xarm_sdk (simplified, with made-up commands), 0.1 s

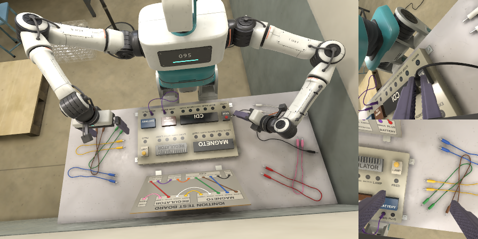R 383 -333 260, 0 0 -100, 0 -100 0, 128. L 298 228 116, -56 -43 -71, 30 69 -66, 10. Base. Camera 653 -1 1017, -37 -6 -93, 6 99 -9
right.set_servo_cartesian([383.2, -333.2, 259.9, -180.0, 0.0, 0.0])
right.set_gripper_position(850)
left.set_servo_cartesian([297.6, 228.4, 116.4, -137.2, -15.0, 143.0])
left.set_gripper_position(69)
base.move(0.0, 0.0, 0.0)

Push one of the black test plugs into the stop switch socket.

right.set_servo_cartesian([383.1, -333.3, 259.3, -180.0, 0.0, 0.0])
left.set_servo_cartesian([280.1, 220.3, 118.4, -141.2, -25.6, 157.4])
left.set_gripper_position(0)
